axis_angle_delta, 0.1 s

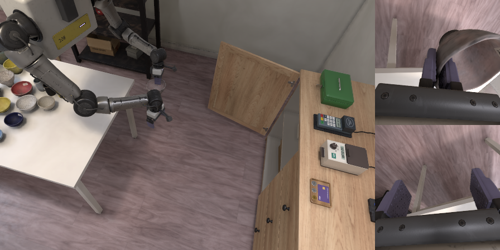R 475 46 913, 0 0 -100, 0 -100 0, 94. L 326 293 914, 12 -27 -96, 35 -89 29, 9. Base. Camera 976 -619 2057, -24 52 -82, 87 49 6

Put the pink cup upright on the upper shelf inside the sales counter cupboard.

right position: 0.0 0.0 0.0
left position: 0.0 0.0 0.1; rotation: -0.91 -0.41 0.04 0.2; gripper: 0.0
base: 6.4 1.6 -1.2
